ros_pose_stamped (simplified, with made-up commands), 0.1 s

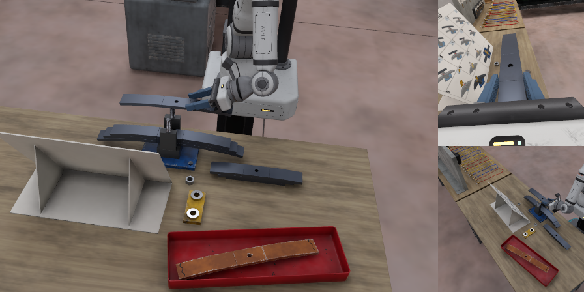R 420 -128 217, -1 -91 -41, -100 1 -1, 45. Base. Camera 1531 17 1059, -74 -4 -67, -10 99 6
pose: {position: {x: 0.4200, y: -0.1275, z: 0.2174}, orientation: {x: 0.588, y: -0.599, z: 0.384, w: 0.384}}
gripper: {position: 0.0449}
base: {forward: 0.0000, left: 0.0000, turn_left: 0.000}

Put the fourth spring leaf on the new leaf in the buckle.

pose: {position: {x: 0.4136, y: -0.1469, z: 0.1869}, orientation: {x: 0.582, y: -0.596, z: 0.389, w: 0.392}}
gripper: {position: 0.0350}
base: {forward: 0.0001, left: 0.0000, turn_left: 0.000}
